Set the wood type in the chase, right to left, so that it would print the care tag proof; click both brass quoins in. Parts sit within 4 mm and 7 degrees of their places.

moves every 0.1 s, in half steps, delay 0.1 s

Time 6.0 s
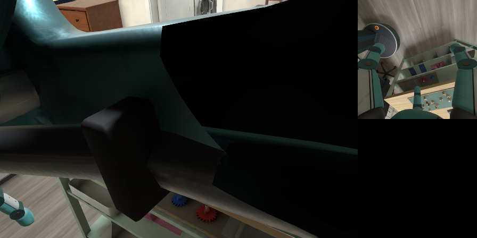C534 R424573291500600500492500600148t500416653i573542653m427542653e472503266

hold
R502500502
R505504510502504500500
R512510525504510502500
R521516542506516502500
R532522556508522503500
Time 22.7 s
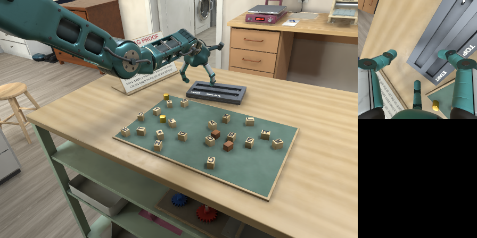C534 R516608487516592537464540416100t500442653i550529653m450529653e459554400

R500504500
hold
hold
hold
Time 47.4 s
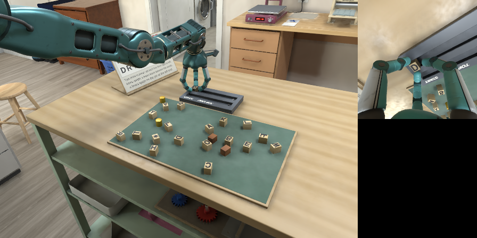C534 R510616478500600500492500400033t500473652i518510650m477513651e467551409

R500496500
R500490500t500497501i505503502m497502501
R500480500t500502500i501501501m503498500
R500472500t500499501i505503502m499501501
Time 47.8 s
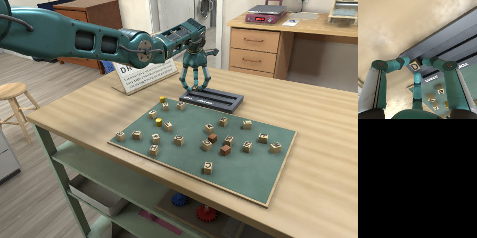C534 R510614478500600500492500400038t500471652i520512651m475514652e467552409

R497466495503494501500t500501500i501500500m501499500
R490462488504486500500i503502501
R484462479500466486500t500501500
R480462477494444466500
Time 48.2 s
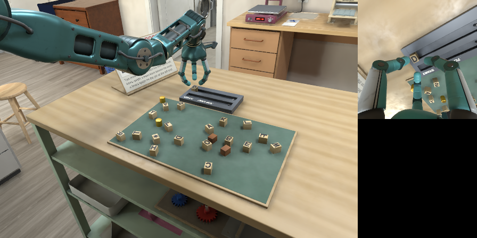C534 R509607476502600502500502400038t500472652i523513652m476514652e466555407

R474472471488426448500
R470486465482418443500
R466492462478416440500
R468490461479418438500
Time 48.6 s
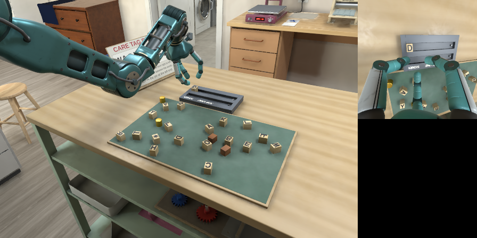C534 R504601469538592504550483415038t500473652i524514653m476514652e457569403

R469488458478418436500
R469488456475420435500
R470484457472422435500
R471480459469424434500
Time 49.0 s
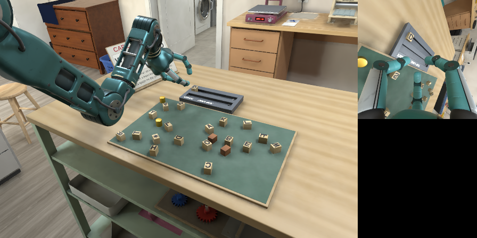C534 R499598461570567525571442460038t500473652i524514653m476514652e444583393

R471482459465424434500
R471484459459426436500
R473490458453430438500
R474498460448432441500
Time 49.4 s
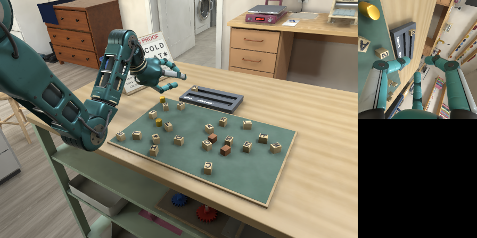C534 R492593452574542552541410515038t500473652i524514653m476514652e434592380

R472508461441432445500
R470516460433434448500
R470524460425436453500
R470528460419438459500
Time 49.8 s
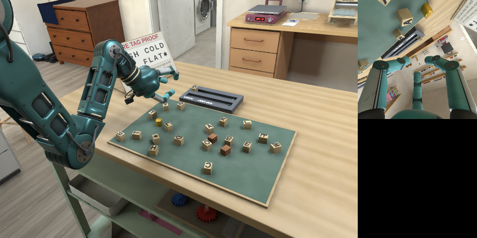C534 R486595444559543568485423562038t500473652i524514653m476514652e428597369

R472520463417442463500
R474506467416444466500
R475496469417450470500
R474494467413454475500
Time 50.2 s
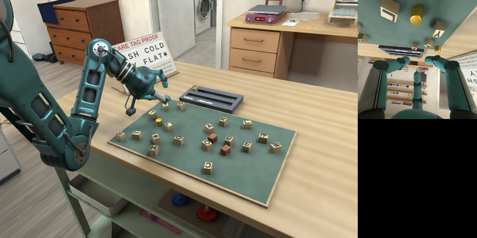C534 R480598435547569556439479577038t500473652i524514653m476514652e425597368

R473492465410460479500
R472490461411466484500
R474492467418474486500
R480494477428484487500
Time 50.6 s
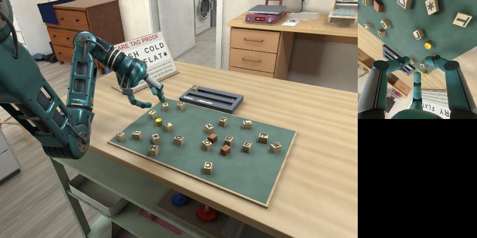C534 R474597426547587516421533551038t500473652i524514653m476514652e424595375

R488496489439494487500
R494500499449500487500
R498502501467502490500
R500502500
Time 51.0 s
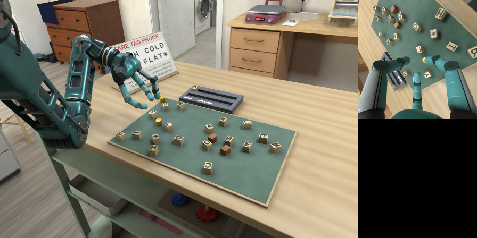C534 R471596423555582481423558528038t500473652i524514653m476514652e422593382

R500502500
R500502500501500502500
hold
hold
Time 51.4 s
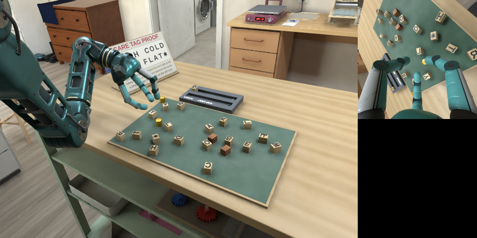C534 R471597423555581479424559527038t500473652i524514653m476514652e421593383

hold
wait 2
R500498500
hold
hold
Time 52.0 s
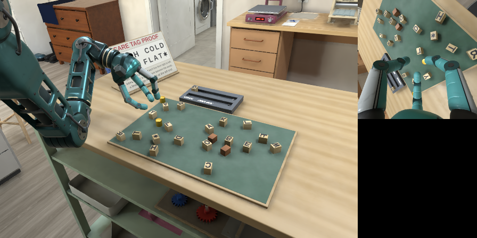C534 R471597423555581479424559527038t500473652i524514653m476514652e421593383

hold
R500494500e499492498
R500480500e499478498
R500466500e499466498
R500462500e499462498
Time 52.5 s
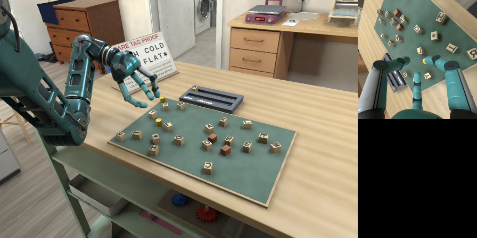C534 R471594424555581479424559527038t500473652i524514653m476514652e421591383

R500470500e499470498
hold
R500498500
hold
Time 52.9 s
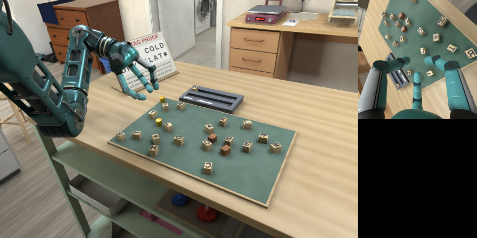C534 R471589423555581480424559527038t500473652i524514653m476514652e421585383

hold
hold
R492504495502492511500
R485512491505482526500
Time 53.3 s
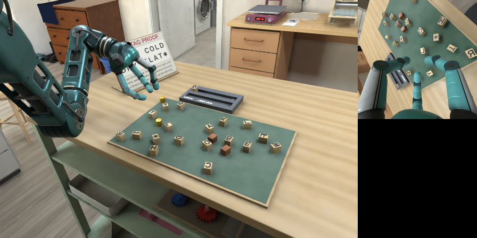C534 R471589424555581479424559527038t500473652i524514653m476514652e421585383

R477530486500462540500
R468544480495440551500
R460550471492424550500
R451552465491416546500
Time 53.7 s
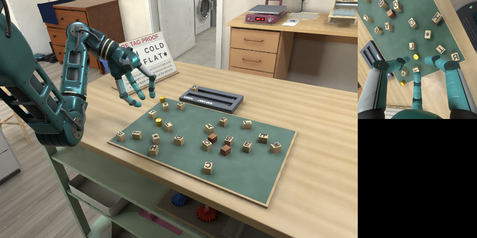C534 R466595421534593491406535503038t500473652i524514653m476514652e422588375

R442550461492416539500
R438544459494422532500
R448536467499436524500
R462526477502454518500
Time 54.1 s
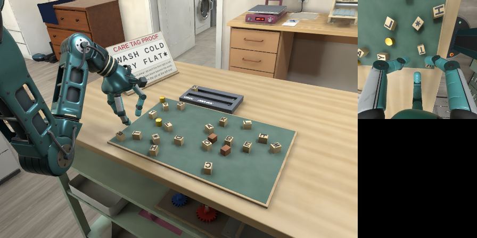C534 R453606413509600498417506445038t500473652i524514653m476514652e420591356

R478518488502474511500
R491512497500488504500
R497508499501496502500
R500504500
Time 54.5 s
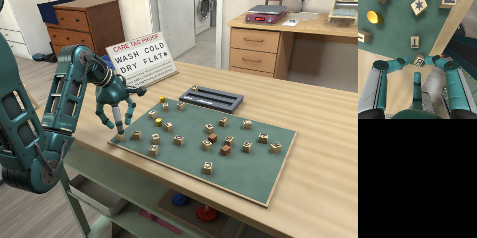C534 R448610410500600500432500427038t500473652i524514653m476514652e418592347

hold
hold
hold
R502510503
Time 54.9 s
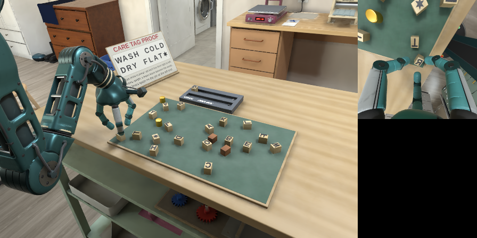C534 R448611410500600500432500427038t500473652i524514653m476514652e417592346

R504520507t500502500i497498499m502499500
R503524505t500508500i492495499m506496500
R501522502t500504500i497499499m502499500
R500516500t500504499i494497498m505497498
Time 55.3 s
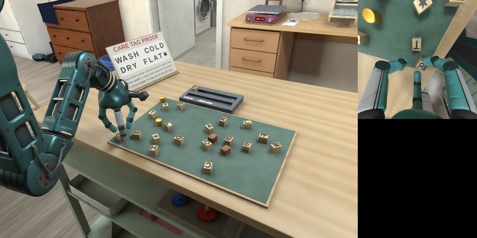C534 R448615411500600500432500427029t500477652i519511652m480512652e417591345

R499512498t500503499i494497498m505497498
Rt500503499
R500504500
hold
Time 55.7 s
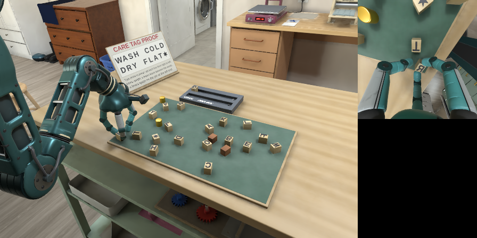C534 R448617411500600500432500427024t500481651i518510651m481511651e416591344

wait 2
R500500500
R500492500
R500482500
R500470500
R503464501
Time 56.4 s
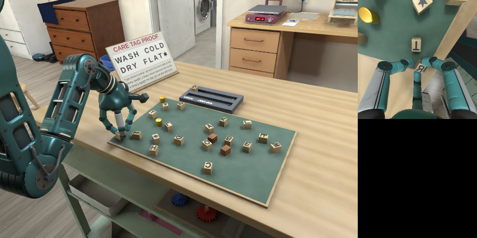C534 R448615411500600500432500427025t500481651i517510652m481511652e417591345

R516468506500510500500
R534478516500524500500
R561488539501544502500
R587492561502562503500
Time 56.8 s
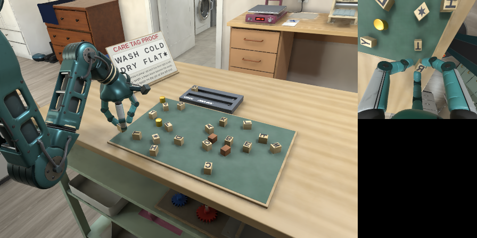C534 R452608412500600501426501433025t500481651i517510652m481511652e419592352

R605496571500572504500
R612498571499576503500
R613500565498576501500
R612502559498572501500
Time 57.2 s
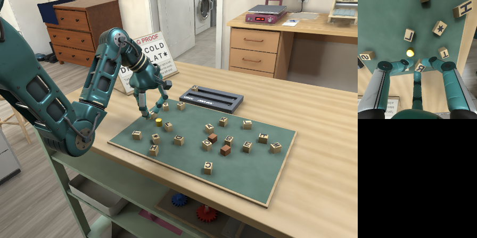C534 R473607426497600502403498477025t500481651i517510652m481511652e431587373

R605504552498566497500
R596504545497558495500
R576506537497546495500
R556506528498532494500
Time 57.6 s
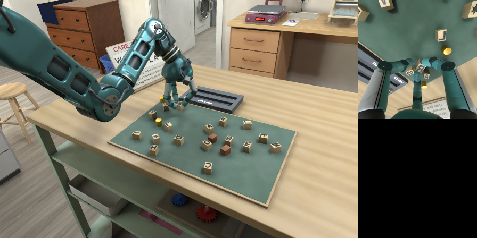C534 R495608438498600501404498527025t500481651i517510652m481511652e446576391

R534506519500518496500
R518508513501508497500
R507518507500504500500
R502526503
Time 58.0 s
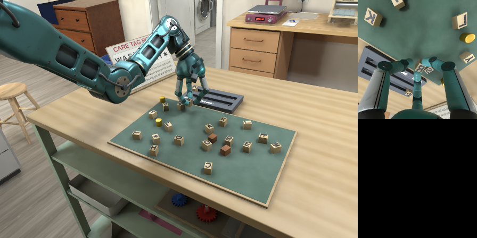C534 R504610442500600500409500542025t500481651i517510652m481511652e452569397

R500528500
R499526498
R500518500
R500512500
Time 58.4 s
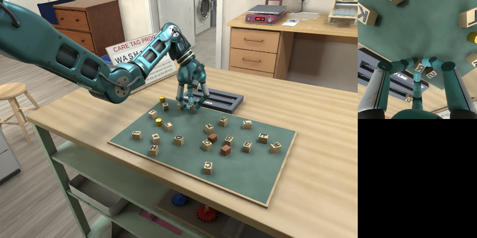C534 R505615443500600500410500543025t500481651i517510652m481511652e452569397

hold
hold
hold
hold
hold
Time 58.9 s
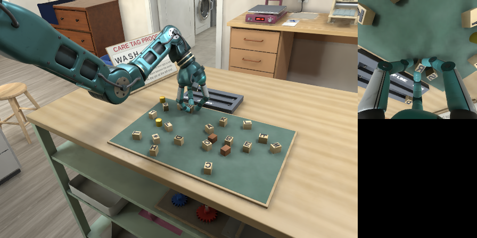C534 R505616443500600500410500543024t500481651i517510652m481511652e452569397

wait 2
Rt500499500i497498499m503498499
Rt500496501i501501500m499500500
Rt500493501i505503500m496502500
Rt500493501i506503501m496502501
Ri505503501m496502501
hold
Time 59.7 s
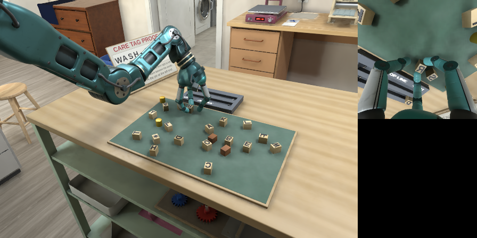C534 R505617443500600500410500543035t500474652i522513652m477513652e451569397

R500496500m499500500
R500490500
R500480500
R500472500
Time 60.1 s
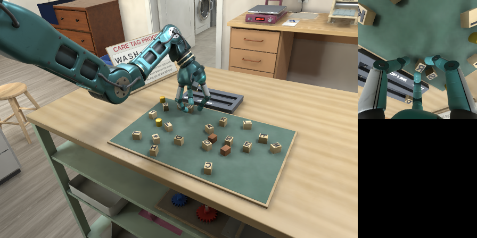C534 R505615442500600500410500543038t500473652i524514653m476514653e452569397

R498472497503506498500
R495476492509514496500
R496482493526530495500
R501484502543552494500
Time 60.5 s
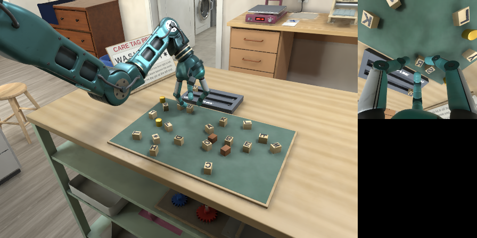C534 R504610442502600506413499550038t500473652i524514653m476514652e451570396

R504488507554566496500
R504492507558572498500
R502494503560576502500
R501494502562578503500
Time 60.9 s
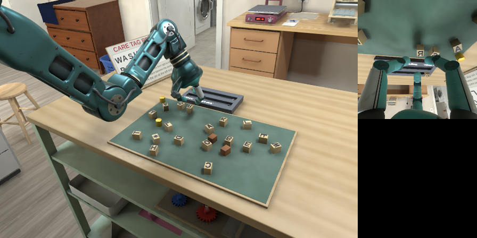C534 R505607444517590541446474580038t500473652i524514653m476514652e449576388

R500492500560578509500
R500492500559578514500
R498490501558580520500
R498490501556580524500
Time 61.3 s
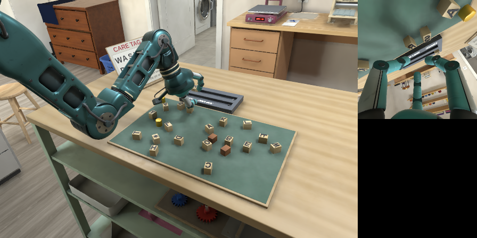C534 R505605445542569559499435576038t500473652i524514653m476514652e443582379

R497492499551582531500
R497496499546584539500
R499502498540584543500
R499508498536584548500
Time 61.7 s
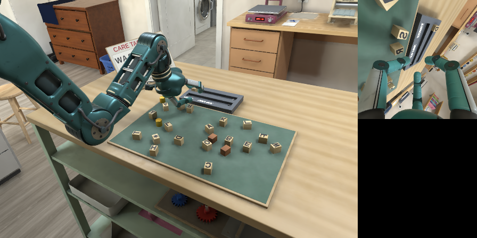C534 R505603444562561550552421532038t500473652i524514653m476514652e441584376

R499510498532586550500
R500508500526586552500
R500508500523588554500
R502508499522588557500
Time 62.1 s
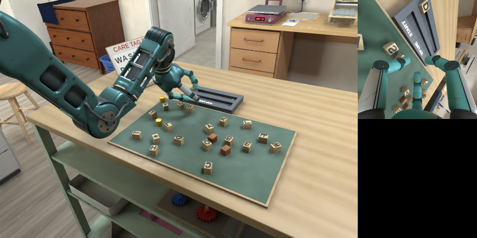C534 R505605444560576524579446471038t500473652i524514653m476514652e444582379

R501508497519590559500
R500508496515590560500
R497508495513588558500
R495508496512584556500
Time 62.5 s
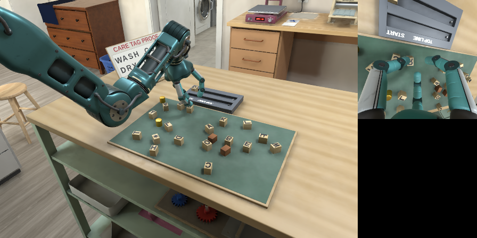C534 R504608443531595503555485418038t500473652i524514653m476514652e452577384

R496508498509570547500
R501506502504552533500
R504508502502532518500
R505506504499518506500
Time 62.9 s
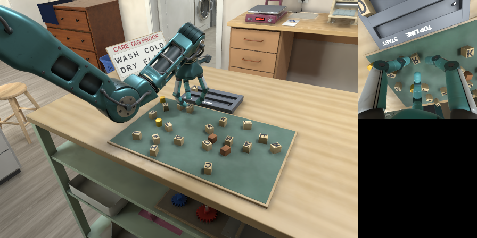C534 R503610443501600501513501401038t500473652i524514653m476514652e458574384

R502506503
hold
R499502498
hold
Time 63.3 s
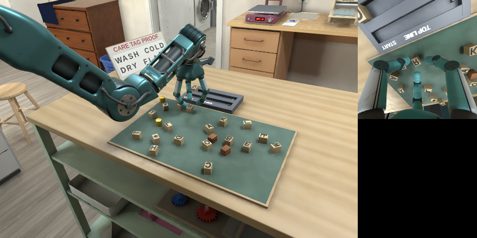C534 R503611443500600500508500400038t500473652i524514653m476514652e458574384

hold
hold
R502510499
R502518499
R502522499500498500500
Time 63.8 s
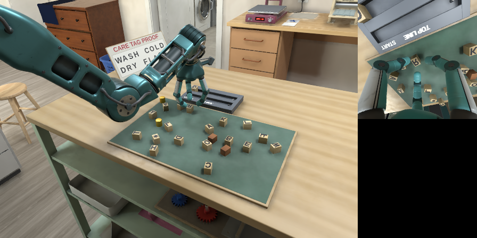C534 R504612443500600500509500400038t500473652i524514653m476514652e458574384

R502520499
R500518500
R500514500
hold
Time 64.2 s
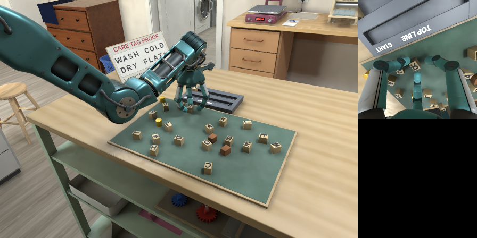C534 R504616443500600500509500400038t500473652i524514653m476514652e457575383

hold
Rt500503500i497498500m502499500
Rt500508500i492495500m507496500
Rt500502500i498499499m502499500
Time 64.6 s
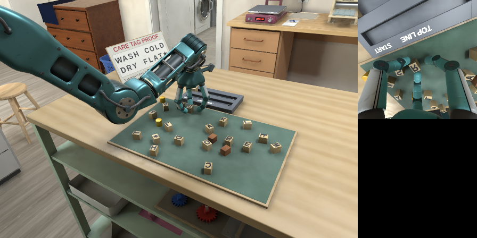C534 R504617443500600500509500400037t500473652i524514653m477514652e457575383

Rt500504498i493496497m507496497
Rt500501500i496498500m501500500
Rt500499501i497498501m499500501
Ri498499501
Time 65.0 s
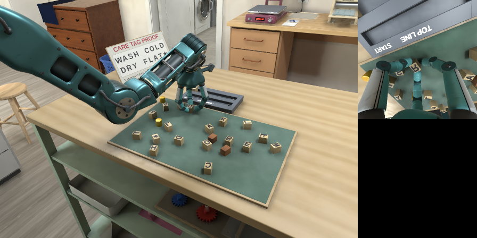C534 R504617443500600500509500400026t500478652i517510651m481511652e457575383

Rt500502499i499499499m503498499
R500498500t500506498i495497497m507496497
R500490500m507496497
R500480500
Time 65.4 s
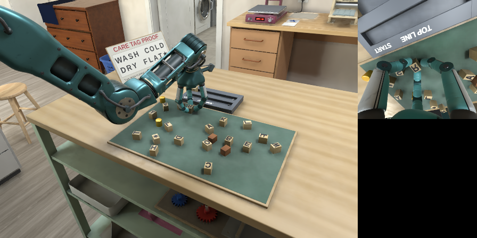C534 R504617443500600500509500400023t500478652i514508651m481511652e457575383

R500470500
R502464503
R506470517500502500500
R513480535501504502500
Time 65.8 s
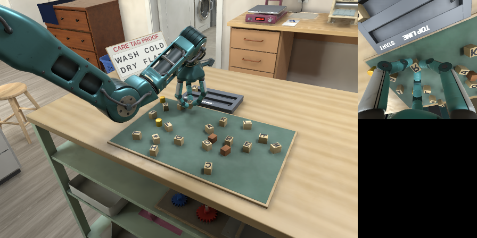C534 R504611443500600500509500400020t500479652i511506650m482511652e458574384

R524484563501506502500
R534484590501510502500
R534480602502512499500
R528478596502512496500
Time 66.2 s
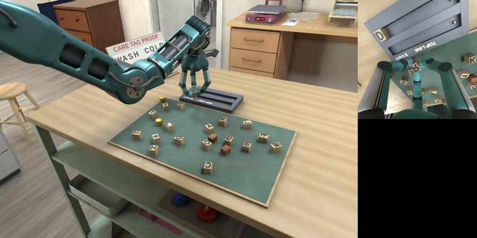C534 R509607456499600501504501400020t500479652i511506650m482511652e464564393

R521478577504510495500
R515482552504508495500
R509490532503506498500
R506496517503504498500
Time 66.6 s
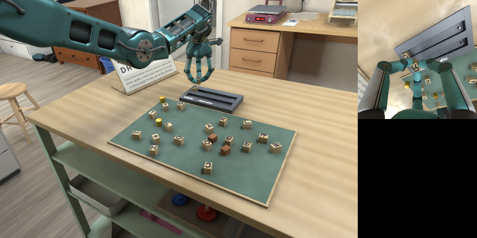C534 R514603472501600502497502400020t500479652i511506650m482511652e469548405

R504498509
hold
hold
hold
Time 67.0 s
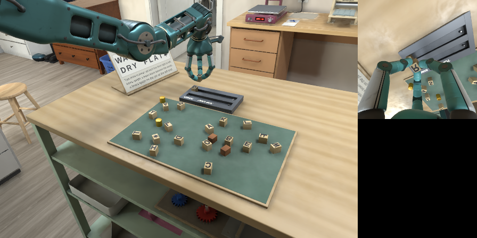C534 R515602475502600503495503400020t500479652i511506650m482511652e469546406

R500506500
R500518500e499520498
R500532500e499536498
R500538500e499542498
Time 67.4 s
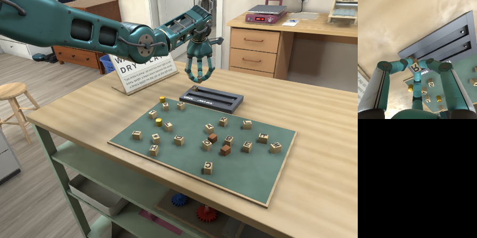C534 R515605475502600503495503400020t500479652i511506650m482511652e469547406

R500530500e500532500
R500516500e500518500
hold
hold
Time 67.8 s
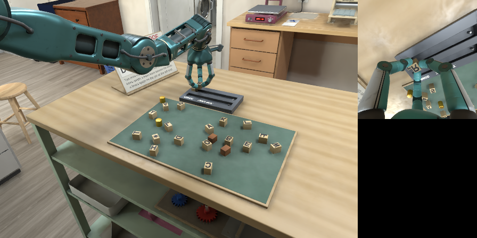C534 R515610475502600503495503400020t500479652i511506650m482511652e469554406

hold
hold
R502502499500502500500
R503506498500504500500
R504508500500506500500
